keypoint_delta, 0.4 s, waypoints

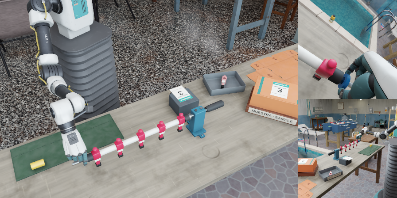R -282 938 688, 1 100 0, 47 0 -88, 19, tips 15 23 124, 15 69 125, 7 45 63, -10 43 56, -22 42 51. Base. Camera 1060, -1 67 74, 100 2 0

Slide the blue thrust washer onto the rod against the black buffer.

R507500503507500486493500513t500514496i502486497m500500501r500499500l501499500 B500500500
